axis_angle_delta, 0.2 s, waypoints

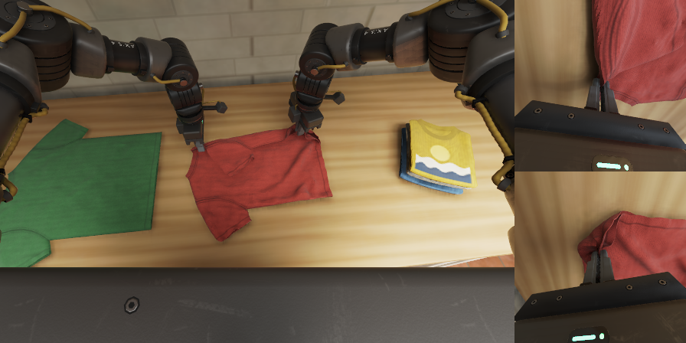R 602 -132 53, 9 1 -100, -92 -37 -8, 3. L 560 176 25, -7 -1 -100, -99 -10 7, 5. Base. Head 0 60. Camera 117 0 644, 50 0 -87, 0 -100 0

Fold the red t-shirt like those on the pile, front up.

right position: 0.0 -0.9 0.4; rotation: -0.06 0.00 1.00 8.0; gripper: 0.4
left position: -0.1 0.0 0.0; rotation: -0.07 1.00 0.02 0.1; gripper: 0.4
base: 0.0 0.0 0.1
head: -0.2 -0.1
